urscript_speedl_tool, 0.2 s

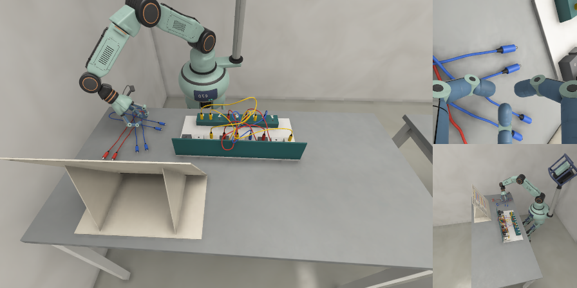R -351 625 721, 59 81 3, 44 -29 -85, 27, tips 0 -21 133, 18 11 133, -19 11 133. Base. Camera 688, -2 74 67, 100 2 0

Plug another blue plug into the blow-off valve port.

speedl(in_tool([-0.003, 0.002, 0.012, 0.01, 0.01, -0.01]), a=5)
rq_move(206)
set_thumb([0.000, 0.000, 0.000])
set_index([0.000, 0.000, 0.000])
set_middle([0.000, 0.000, 0.000])
set_base([0.000, 0.000, 0.00])
